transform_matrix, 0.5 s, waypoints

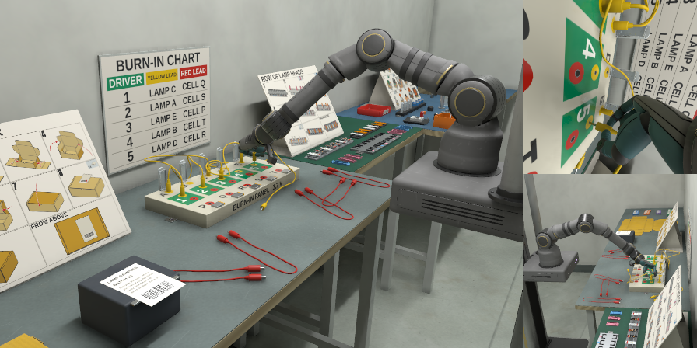R 660 -11 65, 19 -74 -65, 97 25 0, 1, tips 15 28 90, 15 47 92, 6 38 53. Base. Camera -141 1209 499, 51 -80 -32, -84 -54 2
matrix: -0.162 0.968 0.189 0.660 0.625 0.249 -0.740 -0.011 -0.763 -0.002 -0.646 0.065; gripper: 0.001; thumb: 0.015 0.028 0.090; index: 0.015 0.047 0.092; middle: 0.006 0.038 0.053
base: 0.000 0.000 0.000

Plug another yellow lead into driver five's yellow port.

matrix: -0.162 0.968 0.190 0.661 0.625 0.250 -0.739 -0.011 -0.763 -0.001 -0.646 0.058; gripper: 0.000; thumb: 0.017 0.041 0.083; index: 0.019 0.034 0.083; middle: 0.006 0.038 0.052
